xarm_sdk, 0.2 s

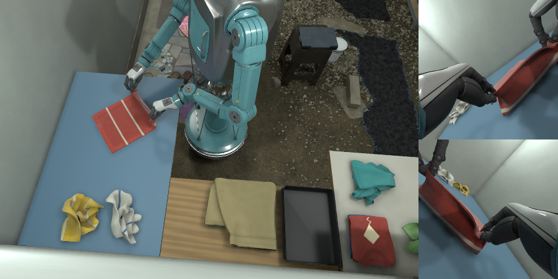R 463 -74 70, 47 25 -84, 74 40 54, 0, tips 15 39 125, 22 50 126, 3 46 125. L 401 123 86, 54 1 -84, -84 -2 -54, 0, tips 14 -37 125, 22 -51 126, 4 -47 125. Base. Camera 404 787 1213, -16 -37 -92, -93 37 2
right.set_servo_cartesian([462.6, -73.9, 70.4, 147.5, 0.1, 118.0])
right.set_gripper_position(0)
right.move_thumb(15.5, 39.2, 125.2)
right.move_index(22.0, 50.4, 125.7)
right.move_middle(2.6, 45.8, 124.7)
left.set_servo_cartesian([401.1, 123.2, 85.8, -147.6, 0.1, -88.8])
left.set_gripper_position(0)
left.move_thumb(14.3, -36.8, 125.2)
left.move_index(22.4, -50.8, 125.9)
left.move_middle(3.7, -47.4, 124.7)
base.move(0.0, 0.0, 0.0)

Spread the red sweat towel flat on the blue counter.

right.set_servo_cartesian([448.1, -77.6, 57.4, 147.8, 0.0, 118.0])
right.move_thumb(19.4, 72.4, 109.1)
right.move_index(18.2, 28.0, 115.1)
right.move_middle(5.5, 36.5, 118.9)
left.set_servo_cartesian([382.5, 118.7, 68.8, -147.7, 0.1, -88.8])
left.move_thumb(19.0, -70.5, 109.6)
left.move_index(18.0, -27.9, 114.1)
left.move_middle(4.9, -39.2, 120.0)
base.move(0.0, 0.2, 0.0)
